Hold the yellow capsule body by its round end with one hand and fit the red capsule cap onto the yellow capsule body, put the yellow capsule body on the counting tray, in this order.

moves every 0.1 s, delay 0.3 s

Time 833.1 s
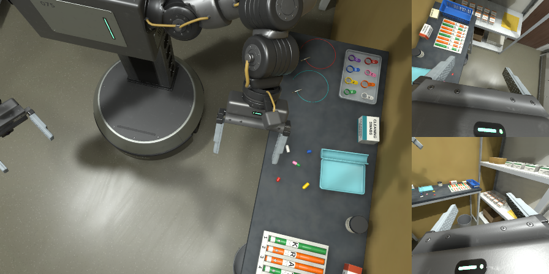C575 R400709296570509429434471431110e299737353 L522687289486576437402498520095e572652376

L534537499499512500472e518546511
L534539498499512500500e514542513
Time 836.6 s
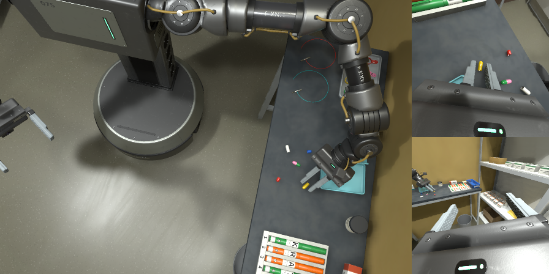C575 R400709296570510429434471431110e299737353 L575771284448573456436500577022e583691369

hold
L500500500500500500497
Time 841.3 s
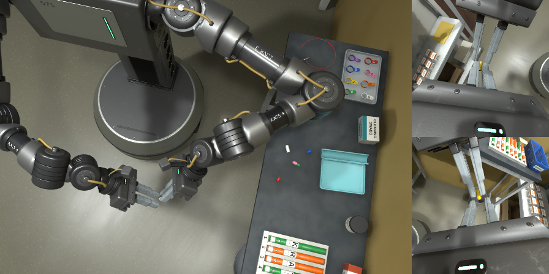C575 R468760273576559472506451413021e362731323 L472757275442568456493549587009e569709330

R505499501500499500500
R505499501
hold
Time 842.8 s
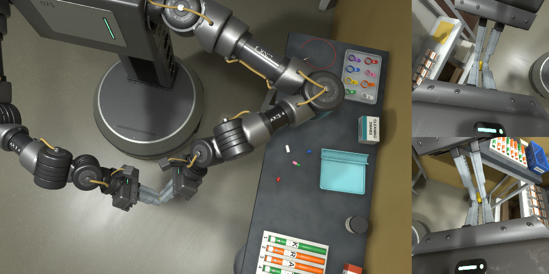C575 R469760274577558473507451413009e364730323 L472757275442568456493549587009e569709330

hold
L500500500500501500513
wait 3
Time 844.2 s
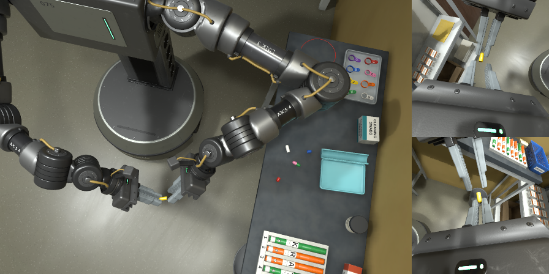C575 R469760273577558473507451413009e364730323 L481757276442568456491548587022e575704342

L543496509507485506500
R500499500502501499500 L543496510507485507500e508482541
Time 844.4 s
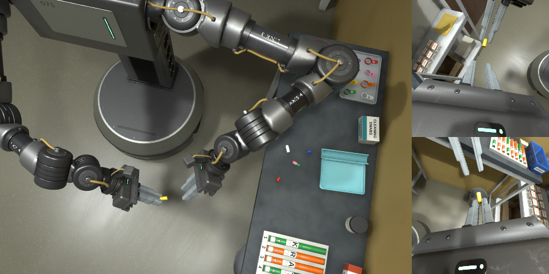C575 R470760274577558473507451413009e364730323 L491756278443568454482545588028e579700351

R500498499505504498500 L544496510507485507500e505484539
R499497499509506496500 L544496510507485506500
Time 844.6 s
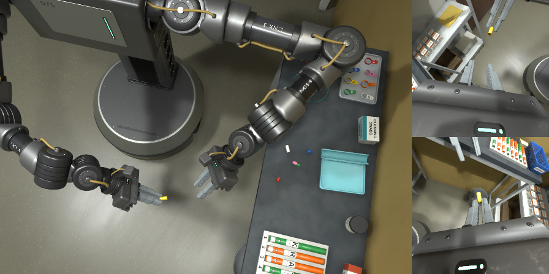C575 R469760273577558473507451413009e364730323 L501755280446568451470539587028e582695360

R499496499512508494500 L543496509507485506500
R498496498513509494500 L543497509507485506500
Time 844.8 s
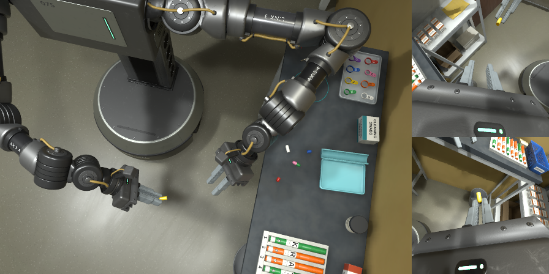C575 R469760273577558473505453412009e364731323 L510754282448568448459533585028e583692369

R498496498514509494500 L543497509507485506500
R499496498514510493500 L544497510506485506500
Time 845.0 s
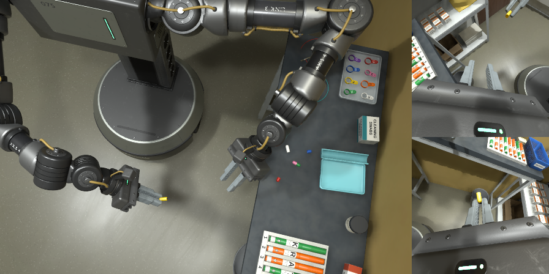C575 R469759273578557474499459409009e364732323 L520753284451568446448526581028e583688376

R499496499514510493500 L545497510506485506500e497492524
R498496499514510493500 L542500509507486506500e498496519
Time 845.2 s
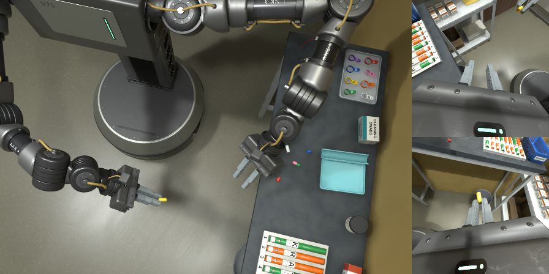C575 R469758273578556474491469405009e364733324 L529752286453569444438519576028e583685382

R498496498514510493500 L537506507506487506500
R499496497514510493500e504509504 L528514503505489505500
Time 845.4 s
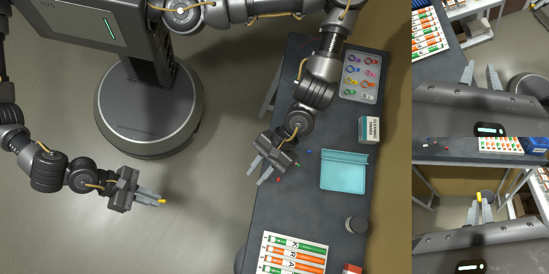C575 R469757272580555474482480404009e364735324 L539752288457569443429513569028e583683388

R499495497514509493500e505508504 L518521499503493503500
R499496498514509493500 L508523496502496501500
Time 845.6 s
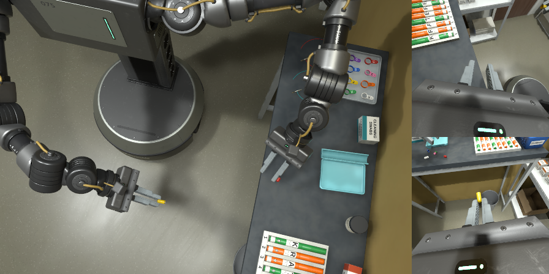C575 R468756272581553474474491404009e364737325 L548752290459570442422506562028e582683391

R498496498514510493500 L501519496
R498496498515510493500 L499512497
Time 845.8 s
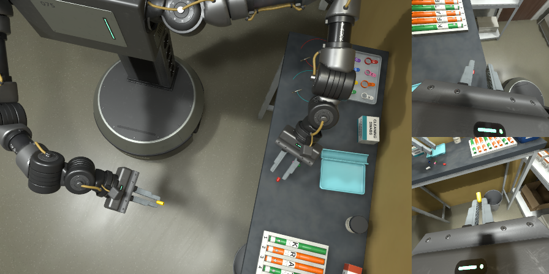C575 R468755272581552473467503406009e366738326 L553756290461571441417501556028e583683390

R498496498515509493500 L499505499
R499495498514509493500
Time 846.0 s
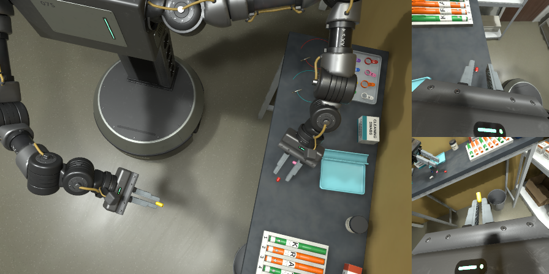C575 R468754271582550473461515409009e366740327 L555761289462571441416500554028e583685388

R499495498514510494500
R499496498514510494500
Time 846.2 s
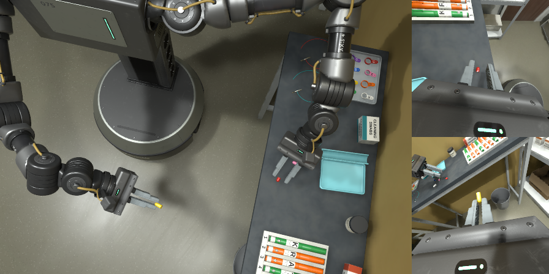C575 R467753270583549473456527415009e367741327 L554763288462571441416500554028e583685387

R498495498514509493500
R498496498514509493500
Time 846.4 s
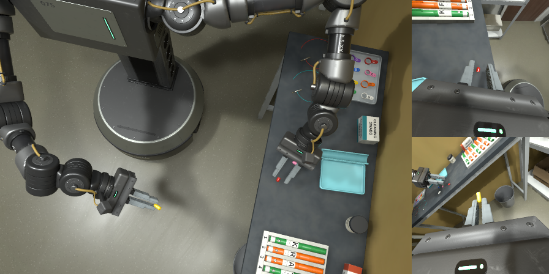C575 R467753270583547472452539421009e367742328 L554763288462571441416500554028e583685387

R498496498514510493500
R499496498514510493500
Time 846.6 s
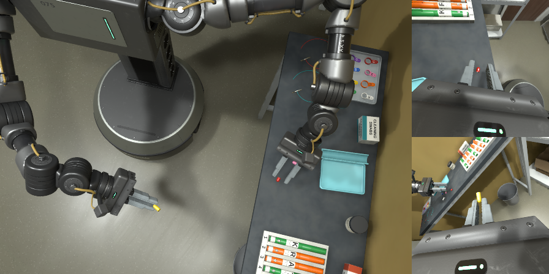C575 R467752270584546471448549430009e368744329 L554763288462571441416500554028e583685387

R499496498514510493500
R498495498514510493500e507508505
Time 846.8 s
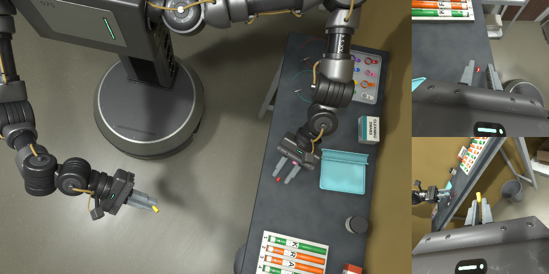C575 R467751269584545470447559439009e369745329 L554763288462571441416500554028e583685387

R498495497514509494500
R498496498514509493500
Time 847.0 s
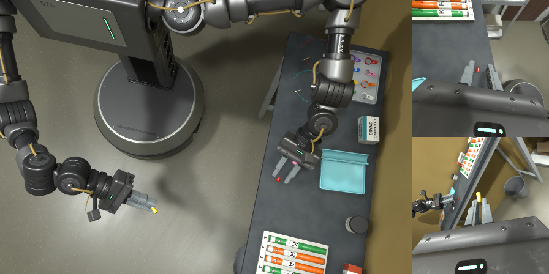C575 R466750269584544468446568450009e369747330 L554763288462571441416500554028e583685387

R498496498514510493500
R498496498514510493500e500502501
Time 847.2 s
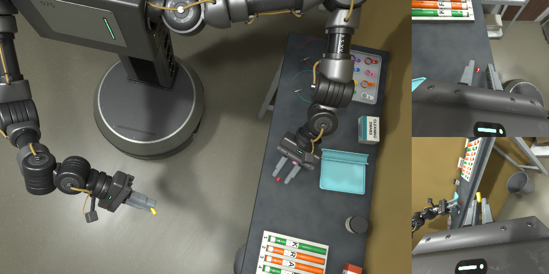C575 R466749268584543467446575462009e371748331 L554763288462571441416500554028e583685387

R499496497514509493500e498499499
R498496497514509493500
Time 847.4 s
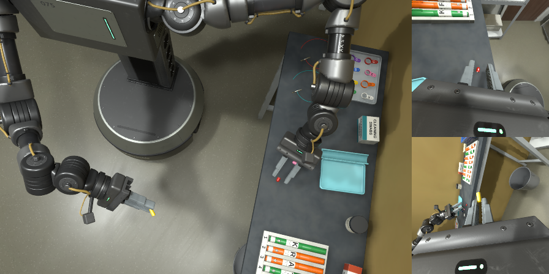C575 R466748268584542465448581474009e372749332 L554763288462571441416500554028e583685387

R498496498514510494500
R498496498514510494500e499500500
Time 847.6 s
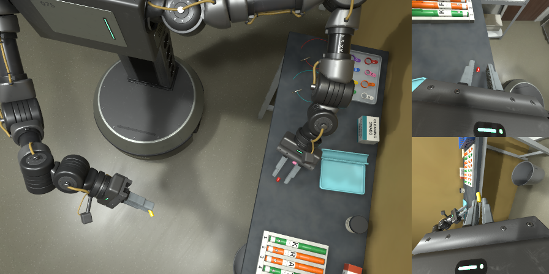C575 R465747267583542464451586486009e372749332 L554763288462571441416500554028e583685387

R499496498514510493500e497499499
R498496497514509493500e499499499
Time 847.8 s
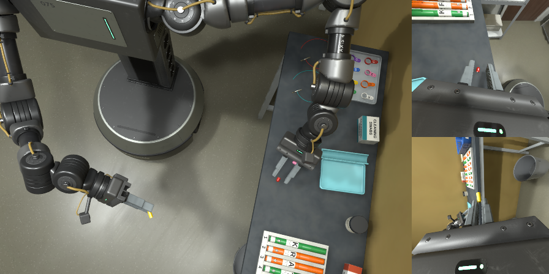C575 R465746266583541462455589499009e372750332 L554763288462571441416500554028e583685387

R498496498514509493500e499498499
R498496498514510493500e498498499
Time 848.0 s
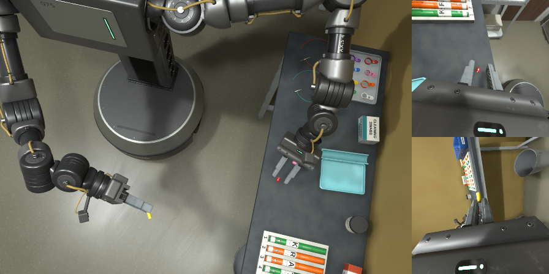C575 R465745266582541460460591512009e372749332 L554763288462571441416500554028e583685387

R498496498514510494500e499498499
R498497498512508494500e498497498
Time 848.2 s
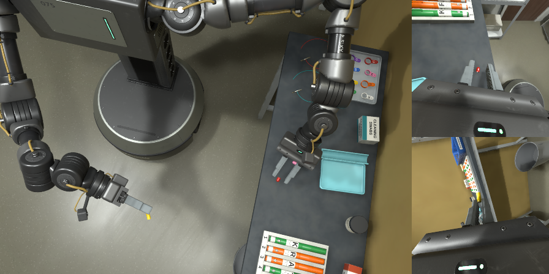C575 R464745265582541459466591524009e372749332 L554763288462571441416500554028e583685387

R498497498510507495500
R498498498509506496500
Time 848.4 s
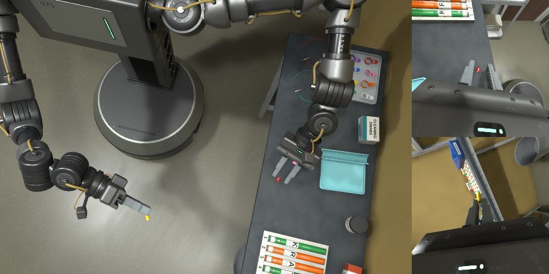C575 R464744265580541457473589536009e371749332 L554763288462571441416500554028e583685387

R499498499507504497500
R499499500504503498500
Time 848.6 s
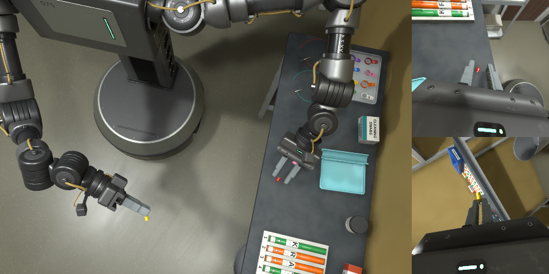C575 R464743264580542456480587545009e371748332 L554763288462571441416500554028e583685387

R500499500
hold
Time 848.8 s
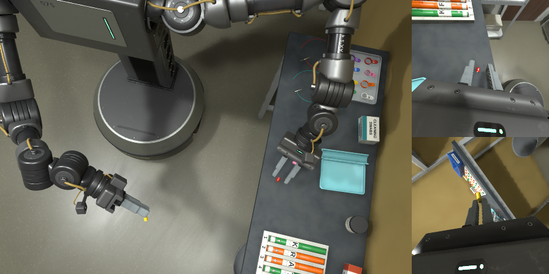C575 R463743264579542456484584552009e372748332 L554763288462571441416500554028e583685387

R500499500500500500500
hold
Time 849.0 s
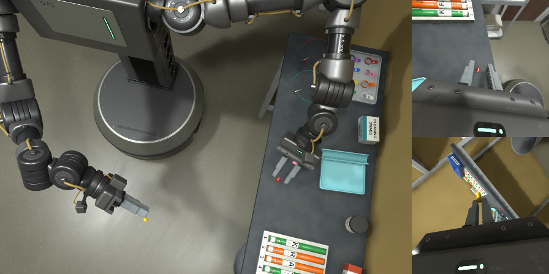C575 R463743264579542455486583554009e372749332 L554763288462571441416500554028e583685387

L499502500500500500496
L499507499500499500500
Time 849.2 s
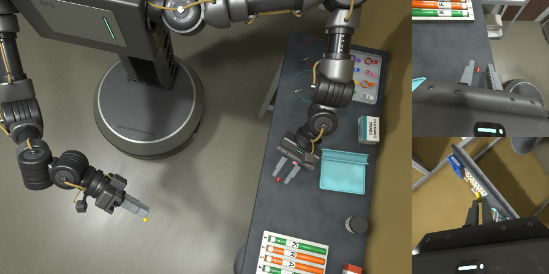C575 R463743264579542455486583554009e372748332 L554763288462571441416500554028e583685387

L499512498500499500496
L499514498
L499513499
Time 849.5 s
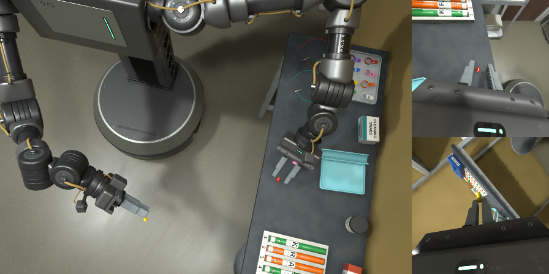C575 R463742264579542455486583554009e372748332 L554764288462571441416500554024e583686386

L499509499
L500506499
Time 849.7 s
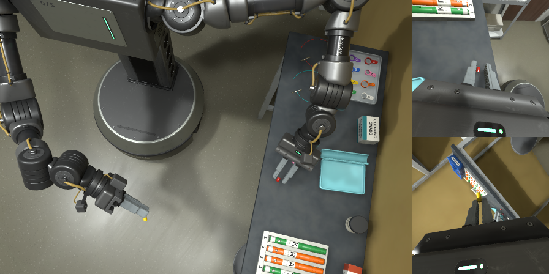C575 R463742264579542455486583554009e372748332 L554767288462571441416500554020e583687384

L500503499
hold
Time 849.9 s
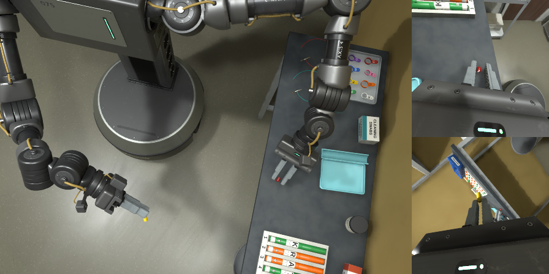C575 R463743264579542455486583554009e372748332 L554769288462571441416500554020e583687383

hold
L500500501500499500496
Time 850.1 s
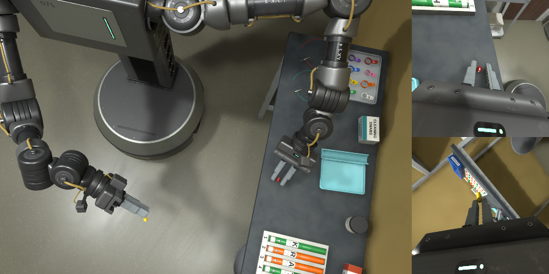C575 R463742264579542455486583554009e372748332 L554770287462571441416500554020e584688383

hold
L499500500500500500500
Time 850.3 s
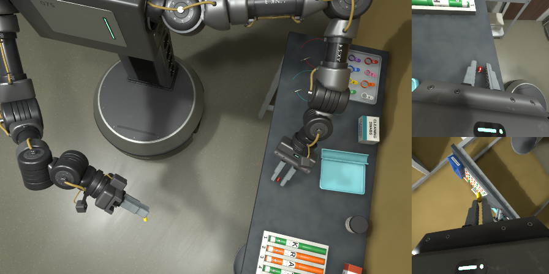C575 R463742264579542455486583554009e372748332 L554771287463571441416500554020e584688383

L499500500500500500496
hold
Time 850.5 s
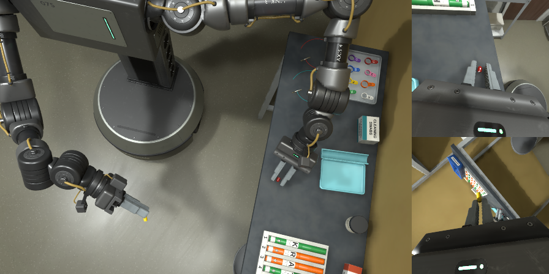C575 R463742264579542455486583554009e372748332 L554771287463571441415500553020e584688383

L500499501500500500497
L500499500
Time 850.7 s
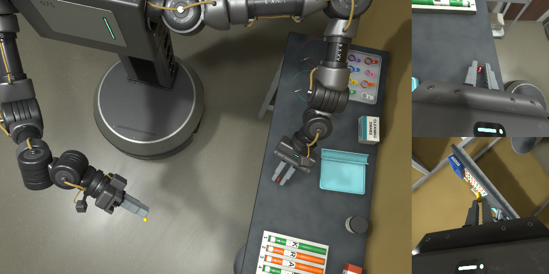C575 R463742264579542455486583554009e372748332 L554771287463571441415500553011e584688383

L500500500500500500497
hold
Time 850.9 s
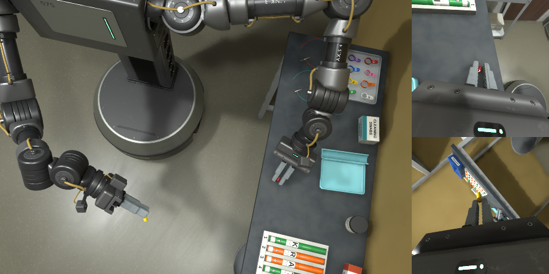C575 R463742264579542455486583554009e372748332 L554771287463571441415500553009e584688383

hold
L500498500
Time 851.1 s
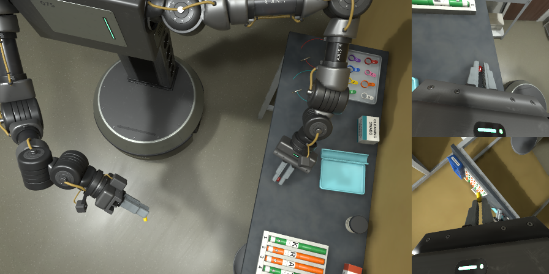C575 R463742264579542455486583554009e372748332 L554771287463571441415500553009e584688383

L500491500
L499485501e499499507
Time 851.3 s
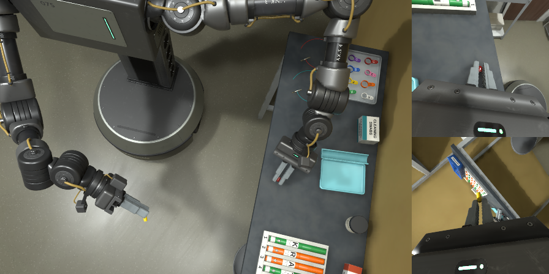C575 R463743264579542455486583554009e372748332 L554771287463571441415500553009e584688383

L499483500
L500486500
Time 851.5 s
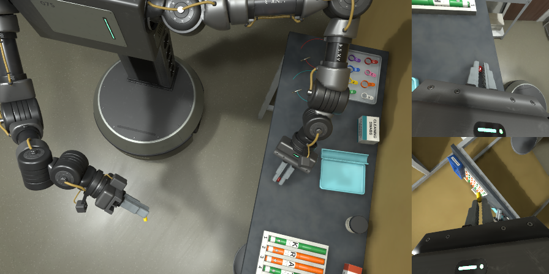C575 R463743264579542455486583554009e372748332 L554769287463571441415500553009e583687383

L500492500
hold
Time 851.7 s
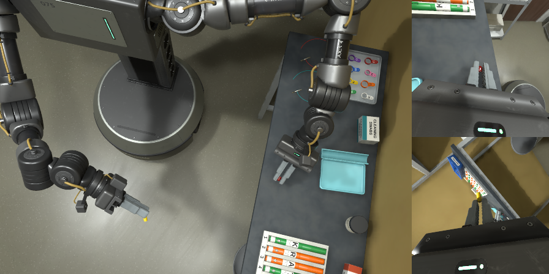C575 R463743264579542455486583554009e372749332 L554766287463571440415500553009e583687385

hold
hold
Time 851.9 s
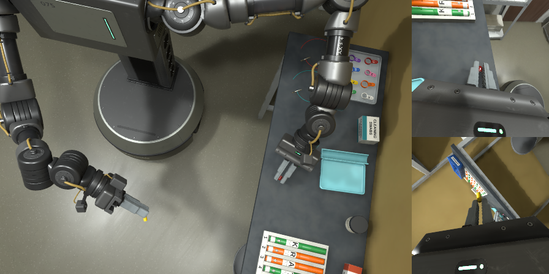C575 R463742264579542455486583554009e372749332 L554764287463571440415500553009e583686386

L497486499501500501500
L493472498502499503500
L484466496504496508500
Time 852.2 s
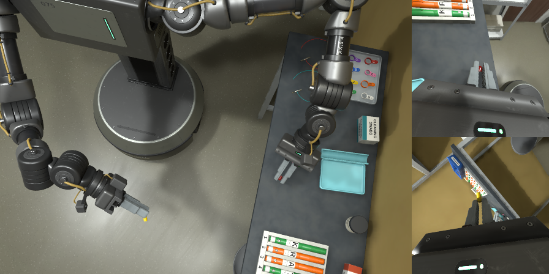C575 R463742264579542455486583554009e372749332 L554764287463571441415500553009e583686386

L475468493507493512500
L470470490508491514500
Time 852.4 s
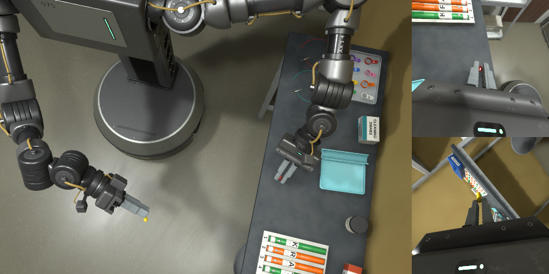C575 R463743264579542455486583554009e372749332 L552758287462571441415497552009e583685387

L469472489508491514500
L468473490508492515500
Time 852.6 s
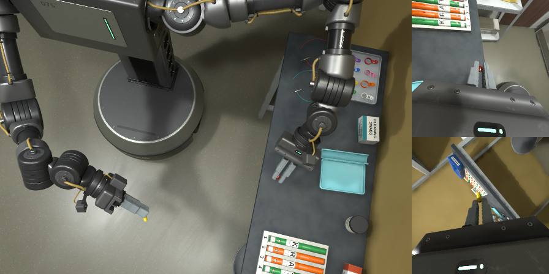C575 R463742264579542455486583554009e372749332 L547751286459571443413487548009e583684386

L468473490509492515500
L468475490509491515500
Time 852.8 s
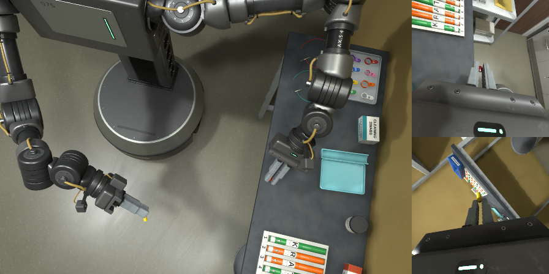C575 R463743264579542455486583554009e372749332 L541745283455570444412476540009e583685384

L469478490508491515500e501511483
L469481490508491515500
